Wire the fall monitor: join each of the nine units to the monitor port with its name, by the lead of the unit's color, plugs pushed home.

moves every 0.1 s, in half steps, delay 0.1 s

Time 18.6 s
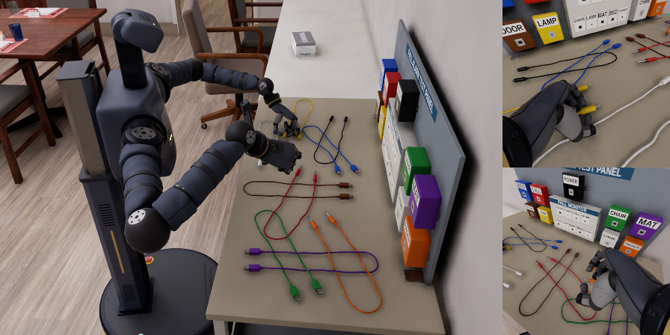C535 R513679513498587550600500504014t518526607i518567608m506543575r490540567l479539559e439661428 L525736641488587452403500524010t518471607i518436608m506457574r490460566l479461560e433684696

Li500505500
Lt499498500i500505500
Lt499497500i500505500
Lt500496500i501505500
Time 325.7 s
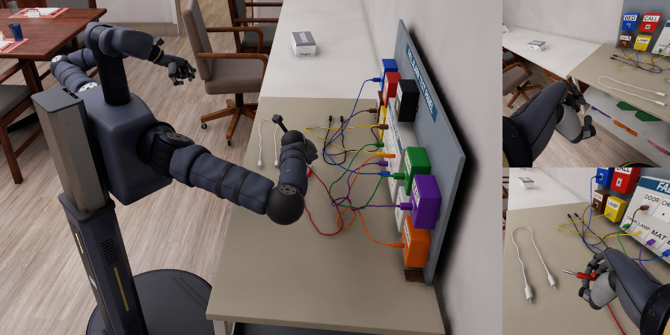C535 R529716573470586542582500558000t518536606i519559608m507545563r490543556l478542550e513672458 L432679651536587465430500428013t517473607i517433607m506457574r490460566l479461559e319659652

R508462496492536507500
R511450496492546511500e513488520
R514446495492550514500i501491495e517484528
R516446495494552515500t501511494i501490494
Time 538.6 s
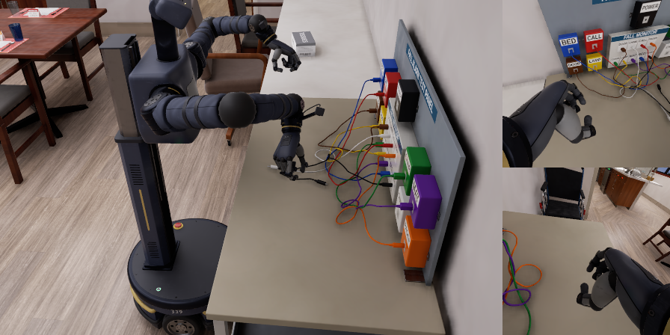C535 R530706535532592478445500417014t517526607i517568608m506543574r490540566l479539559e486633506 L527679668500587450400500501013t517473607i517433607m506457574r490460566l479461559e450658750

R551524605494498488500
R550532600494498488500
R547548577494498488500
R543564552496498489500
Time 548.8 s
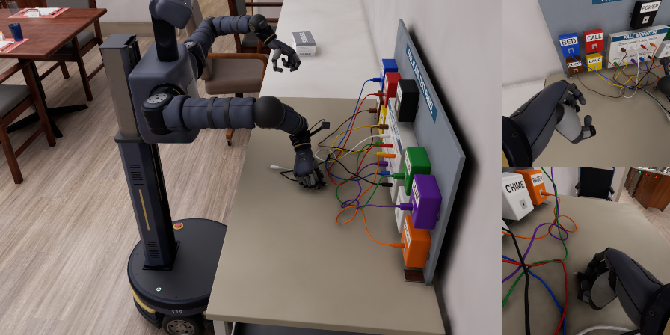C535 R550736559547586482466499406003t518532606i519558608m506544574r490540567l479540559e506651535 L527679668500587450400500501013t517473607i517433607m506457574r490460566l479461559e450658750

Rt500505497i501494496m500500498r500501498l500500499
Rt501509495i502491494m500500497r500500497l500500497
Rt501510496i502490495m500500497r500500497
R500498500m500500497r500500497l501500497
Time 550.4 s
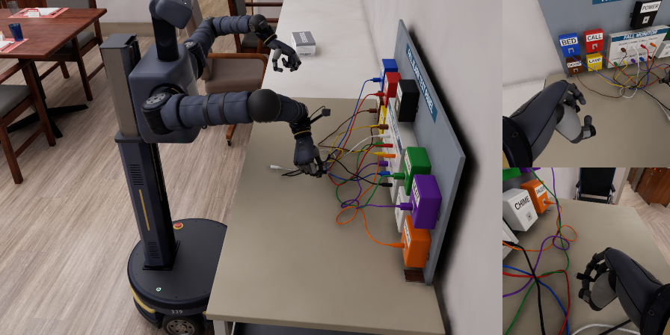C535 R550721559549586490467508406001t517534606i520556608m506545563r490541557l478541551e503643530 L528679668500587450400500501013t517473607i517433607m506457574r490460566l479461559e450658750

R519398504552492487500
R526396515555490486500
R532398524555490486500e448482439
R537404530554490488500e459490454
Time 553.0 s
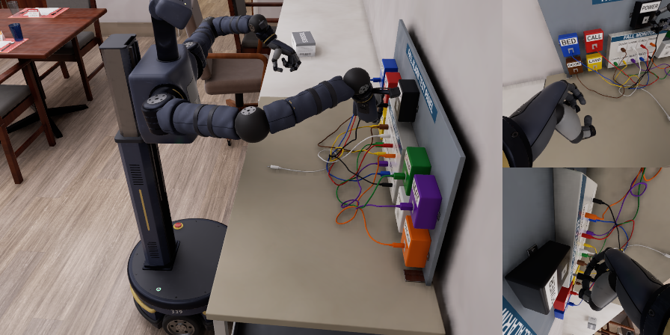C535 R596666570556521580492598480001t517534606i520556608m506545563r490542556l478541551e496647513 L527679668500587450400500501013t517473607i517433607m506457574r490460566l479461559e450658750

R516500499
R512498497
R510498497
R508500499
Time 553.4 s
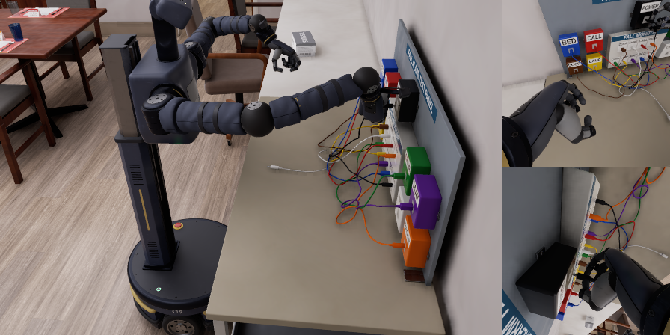C535 R599667570553523582489597480001t517534606i520556608m506545563r490542556l478541551e499647519 L528679668500587450400500501013t517473607i517433607m506457574r490460566l479461559e450658750

R507500500
R506500499
hold
R504500498
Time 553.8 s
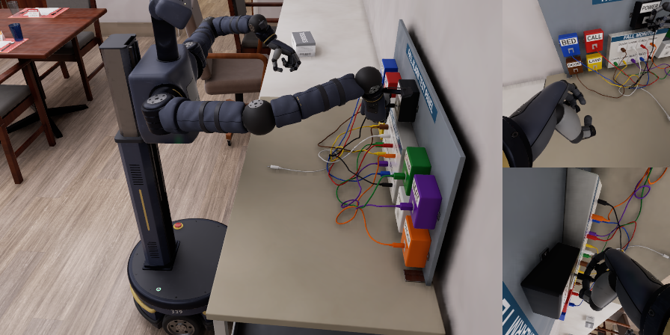C535 R600666570553523582489597480001t517534606i520556608m506545563r490542556l478541551e500647521 L527679668500587450400500501013t517473607i517433607m506457574r490460566l479461559e450658750

hold
hold
L520496477500488513500t500497500i500503501
L540490453498476526500t501495498i501505498l500500499
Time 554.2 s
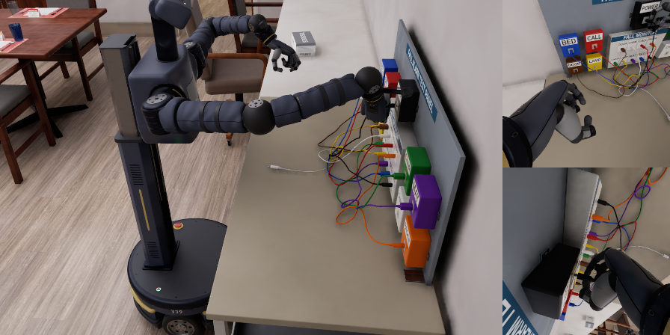C535 R600667570553523582489597480001t517534606i520556608m506545563r490542556l478541551e500647521 L527679668500587450400500501013t517473607i517433607m506457574r490460566l479461559e450658750

L556488435496470535500t500498500i500502500l500499500
L561486428494466538500t501495498i501505498m500499499r500500499l500500499
L562486427493464540500t500501501i499499501m500499501r500500501l500500501
L562486427488462539500t500497499i500504499m501500500r500500499l500500499e601460425
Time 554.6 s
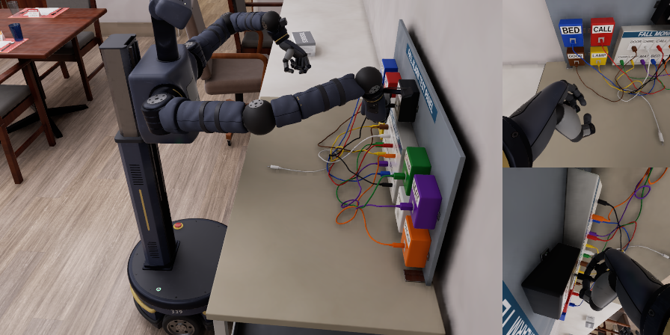C535 R600667570553523582489597480001t516534606i520556608m506545563r490542556l478541551e500647521 L538676655490584446405476480008t517469606i518436607m506457573r490460565l479461559e474651741

L562486427487462538500t500503501i500498501m500500501r500500501l500500501
L561486428484464535500
L560488430481464536500m500500501
R503500500 L560488430478464533500
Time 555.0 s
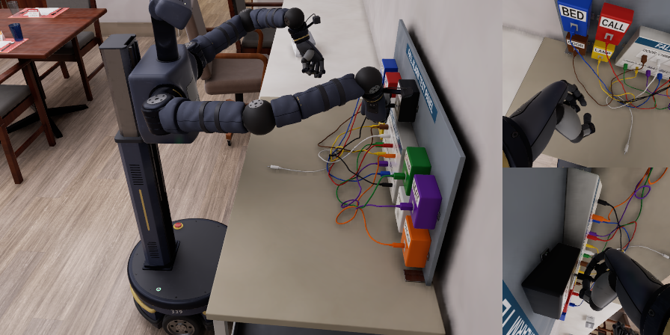C535 R600667570553523582489597480001t517534606i520556608m506545563r490542556l478541551e500647521 L551673639483574435424448460008t518470606i518436607m506457574r490460566l479461560e494644725

L558490429476464532500
L558490429474462531500
L558488429471462528500e535498436
L557488430468464526500
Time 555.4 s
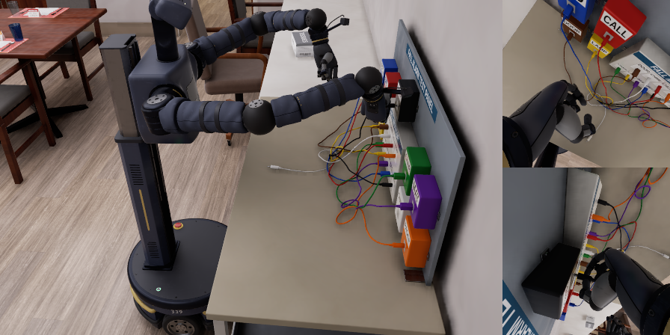C535 R600667570553523582489597480001t517534606i520556608m506545563r490542556l478541551e500647521 L564670623487557419453424454010t518471606i518436608m506457574r490460566l479461560e506644709

L555490429468464523500
L553494425466462522500
L550494423463462520500
L547496420462462517500
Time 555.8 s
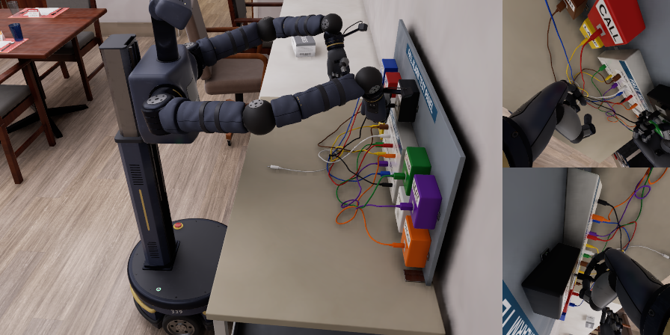C535 R600667570553523582489597480001t516534606i520556608m506545563r490542556l478541551e500647521 L576667606503535406480408466010t518471606i518436608m506457574r490460566l479461560e512646696

L544500418462464514500
L539502417462464511500
L532502424464468508500e509516464
Re500494503 L525502434472474504500e510510467
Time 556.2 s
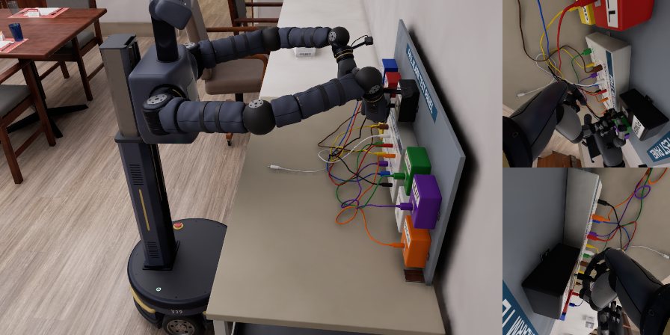C535 R600667570553523582489597480001t516534606i520556608m506545563r490542556l478541551e500647521 L587665589526509404498401490010t518471606i518436608m506457574r490460566l479461560e516652685

L522502444484484501500
L520502453
L514500468
L508500483500500500500
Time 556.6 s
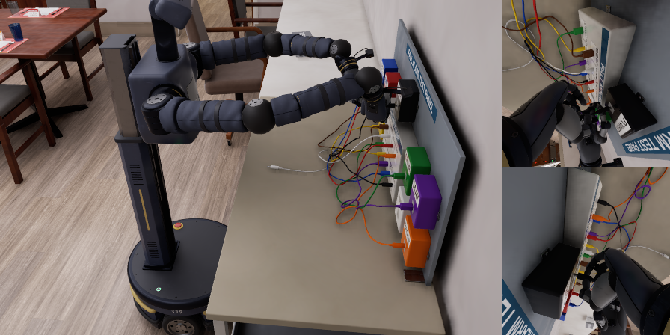C535 R600667570553523582489597480001t517534606i520556608m506545563r490542556l478541551e500647521 L592665576538497408501400504010t518471606i518436608m506457574r490460566l479461560e518653676

L504500495
L503500500
hold
hold
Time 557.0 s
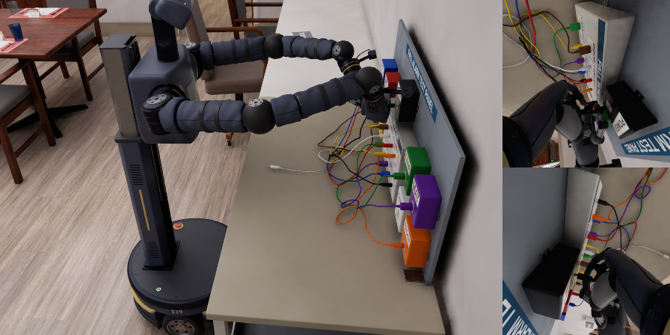C535 R600667570553523582489597480001t516534606i520556608m506545563r490542556l478541551e500647521 L593665574538497408501400504010t518471606i518436608m506457574r490460566l479461560e518654673

hold
L500500500
Rt503509496r500501499 L501500498
L500502490t500496499i500504499m500500499r500500499l500500499
L500502480t500497500i500503500m500499500r500499500l501500500
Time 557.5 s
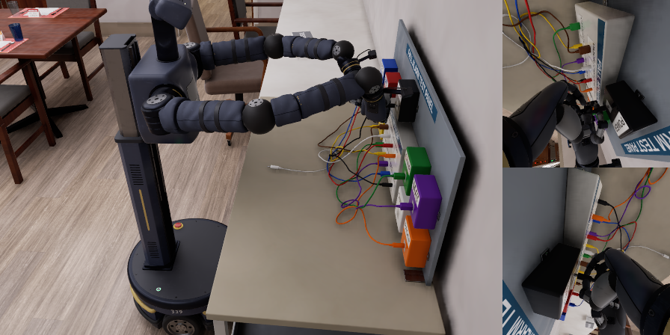C535 R600667570553523582489597480001t517534606i520556608m506545563r490542556l478541551e500647521 L593665573538497408500400504010t518471606i518436608m506457574r490460566l479461560e518653672

L502502474t500494498i500505498m500500499r500499499l500500499
L502502474t500500501i500500501m500500501r499500500l500500501
L502502477t500496498i501505498m500500499r500500499l500500499
L503500482t500502501i500499501m500500501r500500501l500500501
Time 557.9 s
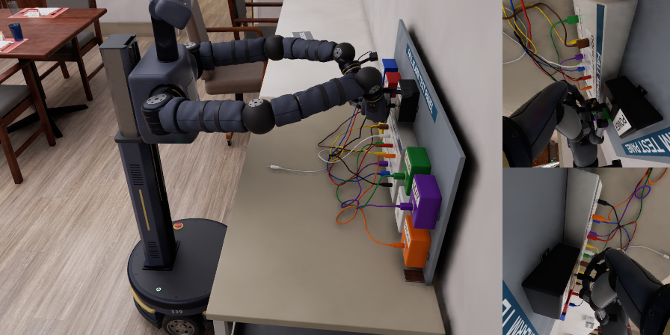C535 R600667570553523582489597480001t517534606i520556608m506545563r490543556l478541551e500647521 L593665568538497408501400504003t518466605i518440607m506457574r490459566l479461559e518653668

L503500490
L504500495i499497501
hold
Ll500500499
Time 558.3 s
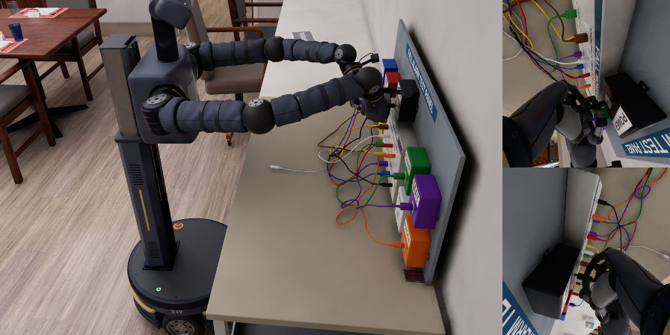C535 R600666570553523582489597480001t517534606i520556608m506545563r490543556l478541551e500647521 L594665566538497408500400504005t518468606i518439608m506457575r490460566l478461560e518653664

L500502500t500496500i501504500
Lt500495500
Li501505500
Li500505500
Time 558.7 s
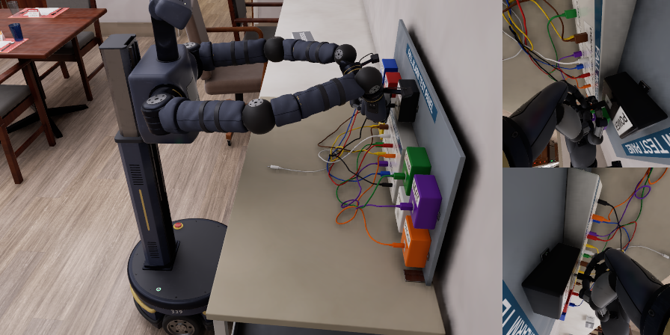C535 R600666570553523582489597480001t517534606i520556608m506545563r490543556l478541551e500647521 L594665566538497408500400504000t518464606i519442608m506457575r490460566l478461559e518654664

Li500505500
Lt500499500i500505500
Lt500498500i501505499
Lt500496500i500500499
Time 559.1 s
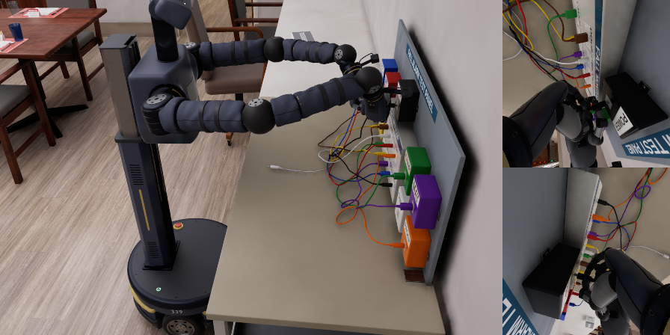C535 R600666570553522582489597480001t517534606i520556608m506545563r490543556l478541551e500647521 L594666566538497408501400504000t518463607i519446609m506457575r490460566l478461559e518654664

hold
Lt500495499
Lt500495500
Lt501496497i501505497m500500499r500500499
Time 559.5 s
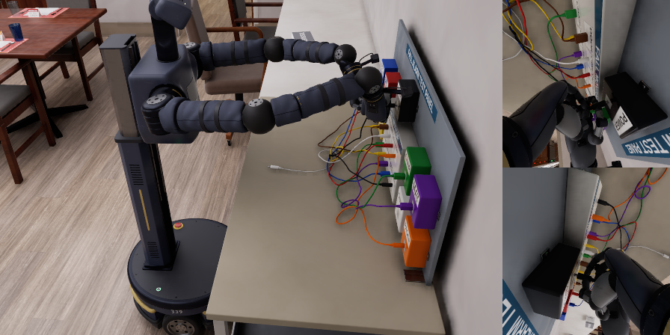C535 R600666570553523582489597480001t517534606i520556608m506545563r490543556l478541551e500647521 L594665566538497408500400504000t517460607i519444608m506456575r490460566l478461559e518654664

Lm500500498r500500498l501500499
Lm500500497r500500497l501500498
Lt500496498i501505498m500500497
Lt500495497i501506497m500500497r500500498l500499498
Lr500499498
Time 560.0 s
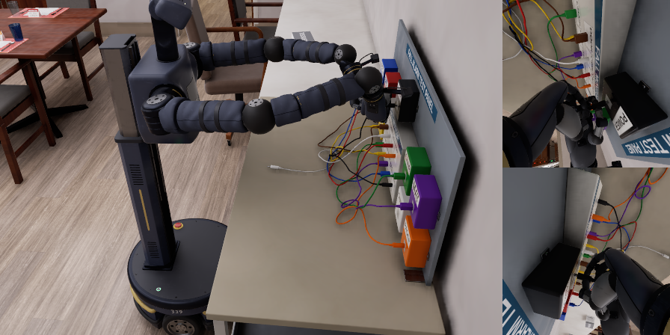C535 R600666570553523582489597480001t517534606i520556608m506545563r490543556l478541551e500647521 L594665566538497408500400504000t518460606i519445608m507456571r490460564l479461557e518654664

Lt500494497i501507497m500500498
Lt501493496i502507496r500500498l500500499
Lt501492496i502508496
Lm500500499
Lt501491495i501509495
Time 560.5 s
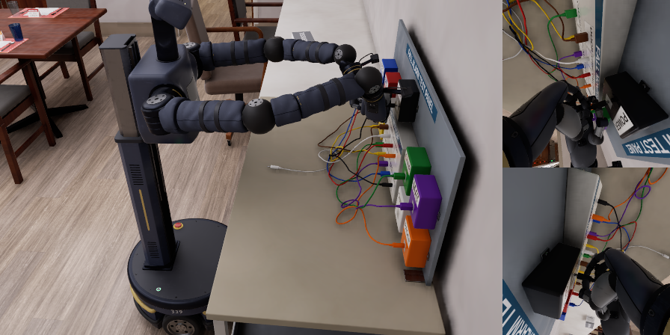C535 R600666570553523582489597480001t517534606i520556608m506545563r490543556l478541551e500647521 L593665565538497408501400504000t518460606i520446608m507456569r490459561l478460556e518654664

Rt501510495i501490494 L504500501i500509494
R506500499 L509500502t501490494i500510494
L513500500t501489493i500510493
R506502499 L511502498
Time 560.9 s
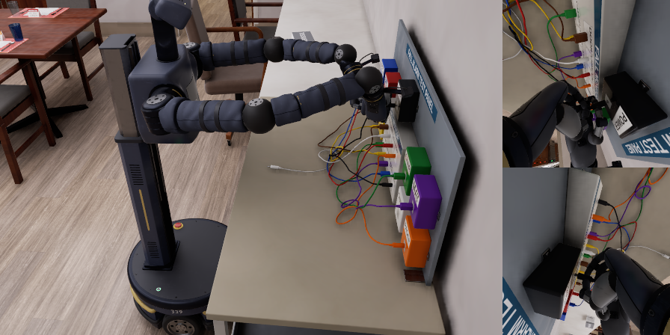C535 R601666570553523582489597480001t516534606i519556608m506545563r490543556l478541551e500647522 L594665565538497408500400504000t517459606i519446608m507456568r490459561l478460555e518654664

R506502499 L513502500t502488493i502511493
R506502499 L517502500i500512493
R507502500 L519502502t501487493
R509502502500498500500 L520504503i502512493
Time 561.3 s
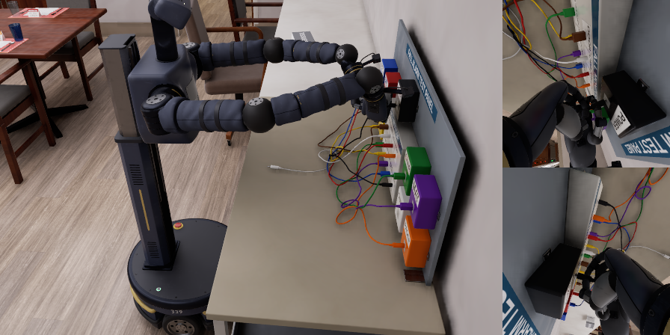C535 R601666569553522582489597480001t517534606i519556608m506545563r490543556l478541551e501647523 L595665565538497407500400504000t517459606i519446607m507456568r490459561l478460555e518654662

Lt503487492i503513492
Lt504486492
Lt504486491i503514491l500500499
L518504503
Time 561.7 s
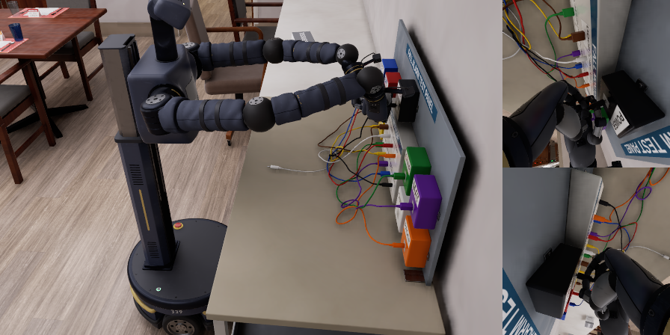C535 R601666569552522582490597480001t517535606i519556608m506545563r490543556l478541551e501647524 L595665565538497407500400503000t516459605i519446607m507456568r490459561l478460555e518654661

Lt504485491i503515491r500499499
hold
R509504502 L519506504t504484490i503516490m500500499
L521508506
R512504501 L522510507t504483489i503517489
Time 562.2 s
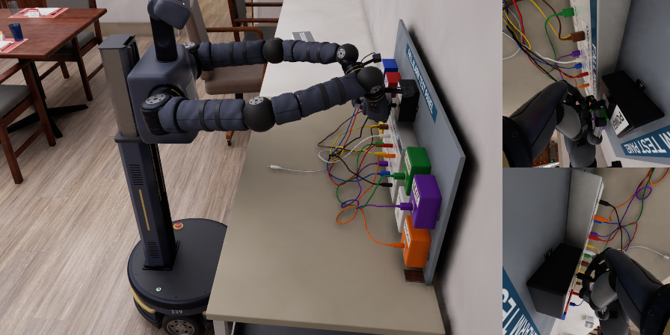C535 R601666569552522582490597480001t517535606i519556608m506545562r490543556l478541551e501647524 L595665565538497408500400503000t516459605i519446607m507456568r490458560l478460555e518654661

R514504501 L525510506
R514504501 L526510505t505482488i504517488l501499499
R510502497 L522506504m500500499r499500499
L525504504t505481488i504518487
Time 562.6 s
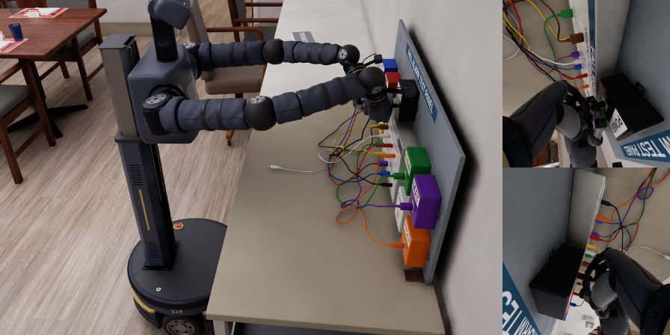C535 R602666569552522582490597480001t516535606i519557608m506545562r490543556l478541551e502647526 L596666565538497407501400503000t515458605i519447607m507456567r490458560l479460554e517654660

R511502498 L528506503t505481487
Li505519486
Lt506480487
L528506506i505520486
Lt506479486r500499499
hold
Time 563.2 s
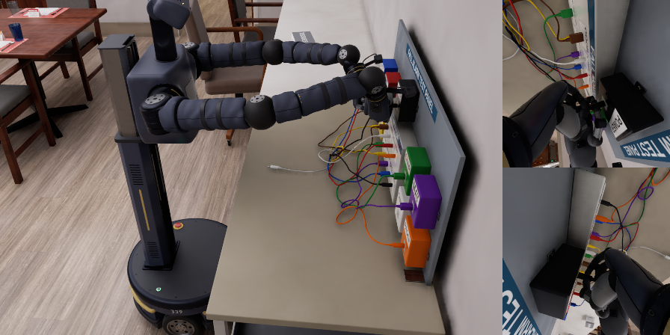C535 R602666569552522582490597480000t516536606i518557608m506545562r490543556l478541551e502647527 L596666565538497407501400503000t515458604i519447607m507456567r490459559l479459554e517654659

R507502498t503517491i504481488m500500502r500500501l500500501 L520504503t506478485i505521484m500499499l500500499
R503500500t506527481i507473478r500500502 L507502500500500500500
R500500500t502515492i503484491m500500501r500500501 L502500501t506481487i505519486l501500500
Rt500499500i500499500m500500499r500500499l500500499 L503500500t504493495i502508494m500501503r500501503l501501502
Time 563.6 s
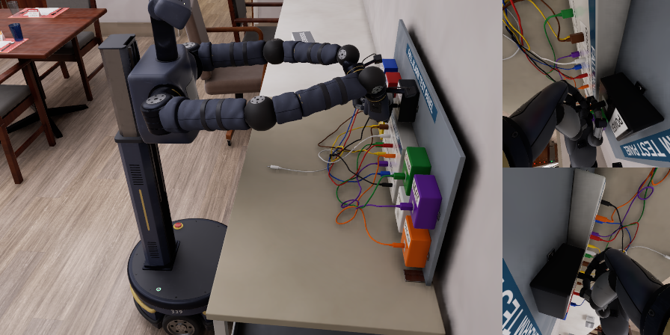C535 R602666569553522582490598480000t516537606i518558609m506545564r490543557l478541552e502647525 L596666565538497408501400503000t516457604i519447607m507455566r490458559l478459553e518654660

Rt500498500i500501500 L503500500t502507501i499494500m500500504r500501504l500501504
R500500500500498500500t500496500i500503499 Lt502513503i498489501m499499505r500500504l500501503
Rt500496499i500503499m500500499 Lt503515504i498487502m499499504r500499503
Rt500495500i499505499m500499502r500499502l500500501 Lt502510502r500500502l500500502
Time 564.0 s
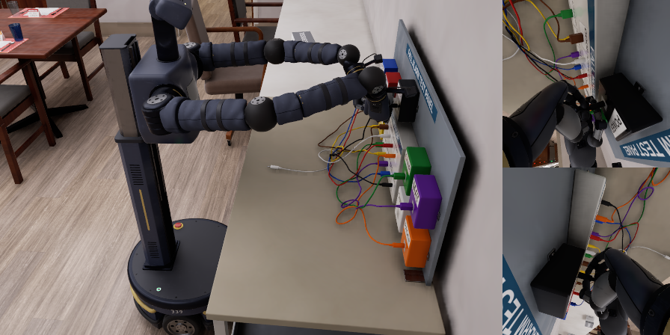C535 R602666569552522583490598480004t516533606i518561609m506545563r490543556l478541551e501646524 L596666565538497408501400503004t517466606i518439607m506455570r490458563l478460556e518654661

Rt501497500i499505499m500499506r500497503l501497503 Lt500503500i500498501m500500502
Rt501498501i499503500r500498506l501498505 Lt499499499r500501501
Rm500500510r500499504l501499503 Li500501500m500501501r500501501l501500501
Ri500499500m500500509r500500503l501500502 L498500499m500501501
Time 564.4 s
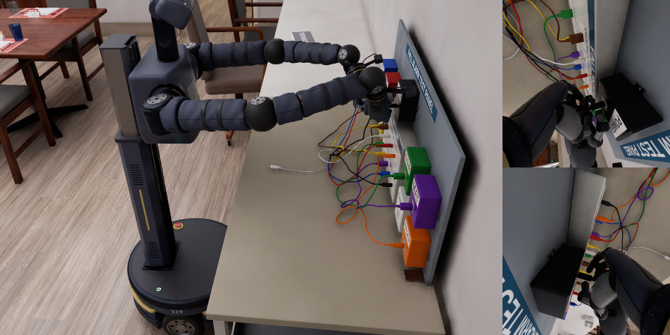C535 R602666569552522583490598480010t517530606i517565608m506544568r490540560l478539555e501647524 L596666565538497407501400503012t517472607i518435608m506455573r490459564l478460558e518654660

R497500500t500497500i500502500m500500507r500500502l500500502 L497500500t500502500i499497499m500501501r500501501l501500501
R496498499m500501505r500500502 L498500503i499496500m500500501
R493496492r500500502l500500502 L497498510m500500501
R488494483m500500501r500500502 L494498521
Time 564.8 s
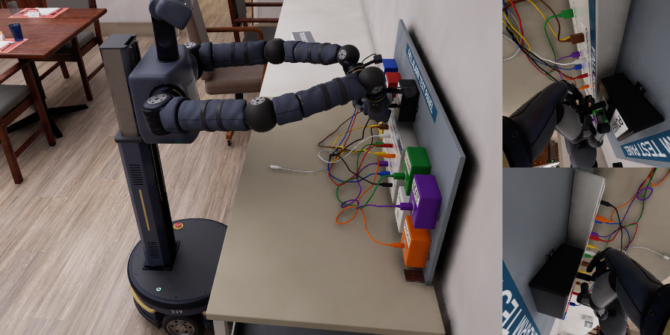C535 R602666569552522583490597480013t517527606i517567608m506544578r490540563l478539557e501646524 L596666565538497407501400503014t517473606i517432607m506456574r490460566l479461559e518654661

R482492474m500500497r500500502l501500502 L492498531i500501500e501492543
R474488468r500500502 L487498540
R465482464m500500497 L481494548
R456476462 L472488551
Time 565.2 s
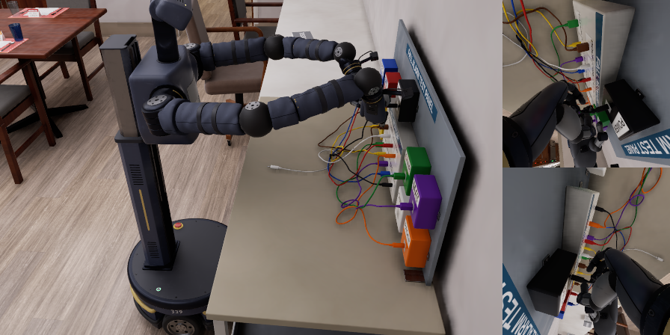C535 R597664563552522582490597480014t517527606i517567608m506544576r490540566l479539559e498647518 L594666572538497408501400503014t517474607i517432608m506456574r490460566l479461559e518653670

R452476467 L464486548
R450476473 L462486541
R462482481 L470490530
R482492491 L485494514
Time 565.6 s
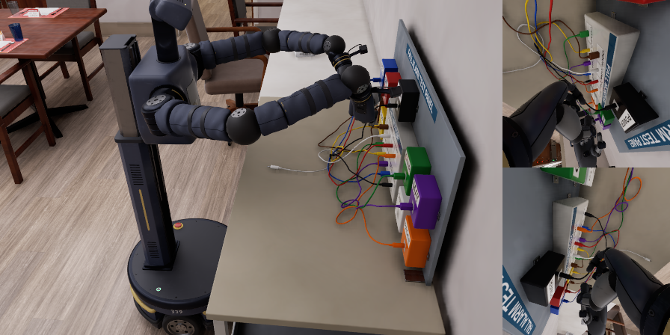C535 R587659556552522582490598480014t517527606i517567608m506544575r490540566l479539559e490645506 L586663582538497408500400503014t517474607i517432608m506456574r490460566l479461559e516652685

hold
hold
hold
hold
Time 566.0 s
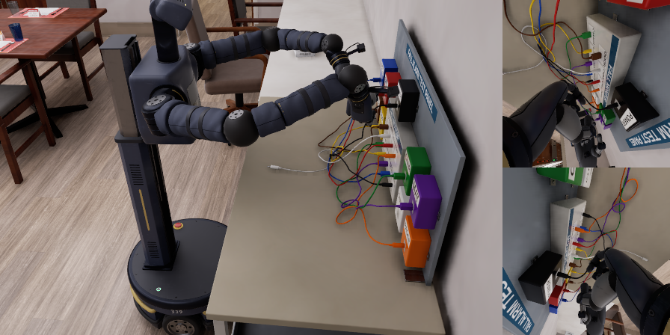C535 R586659556552522583490597480014t517527606i517567608m506544575r490540566l479539559e488645504 L585663583538497407501400503014t517474607i517432608m506456574r490460566l479461559e516652687

hold
L500498500
R502500501
hold
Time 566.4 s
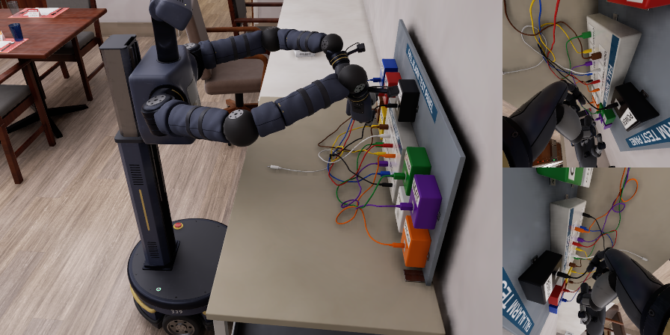C535 R586658556552522583490597480014t517527606i517567608m506544575r490540566l479539559e488645504 L585662583538497407501400503014t517474607i517432608m506456574r490460566l479461559e516652687

R499498502
hold
L496500505
L477500520
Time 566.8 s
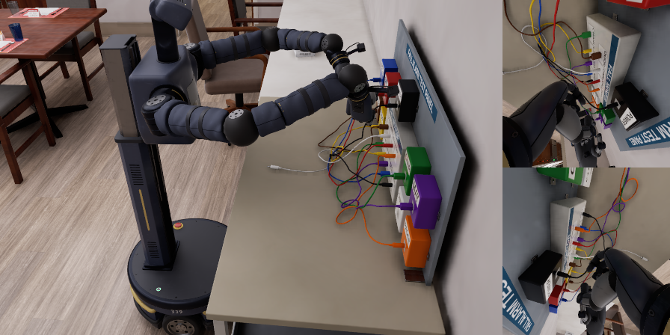C535 R586658556552522583490597480014t517527606i517567608m506544575r490540566l479539559e488645504 L585662583538497407501400503014t517474607i517432608m506456574r490460566l479461559e516651687

L457500538503504500500
L447502548512518497500
L448508553521532496500
L450516557526542492500
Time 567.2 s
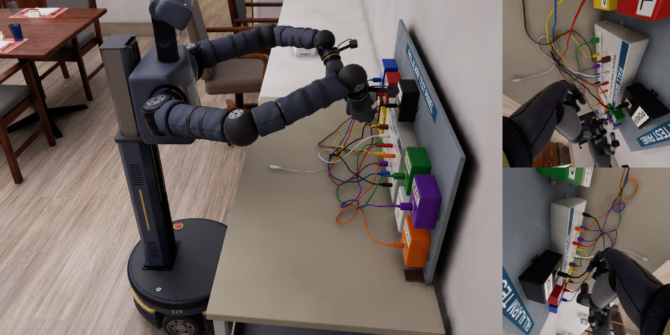C535 R586658556552522583490597480014t517527606i517567608m506544575r490540566l479539559e488645504 L576663591530502405499400497014t517474607i517432608m506456574r490460566l479461559e513651696

L450524560530546490500e486498535
L449526562530548487500e485494534
L449528562528548483500
L449532562527548480500
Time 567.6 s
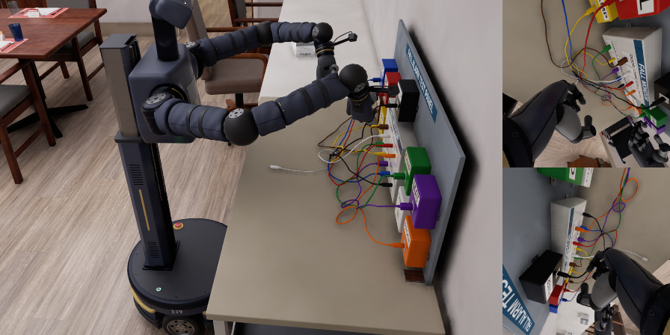C535 R586658556552522583490597480014t517527606i517567608m506544575r490540566l479539559e488644504 L564669604498522402486403479014t517474607i517432608m506456574r490460566l479461559e510651704

L450530560526548479500
L450532560522548477500
L450530560521548476500
L447530561519546474500
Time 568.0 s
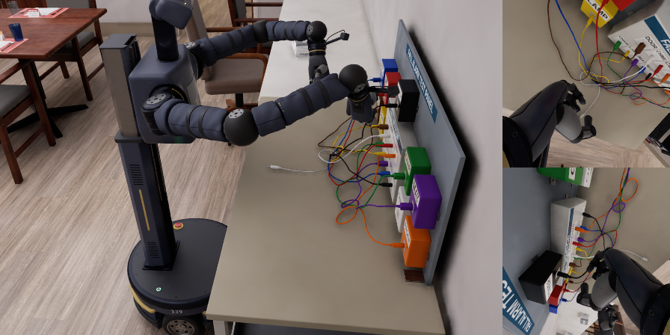C535 R586658556552522583490597480014t517527606i517567608m506544575r490540566l479539559e488645504 L552676618471541414461412471014t517474607i517432608m506456574r490460566l479461559e506652712

L447532561515546474500
L449532559513546472500e464508548
L447532558510548470500e457504551
L446532559508548469500e453514553
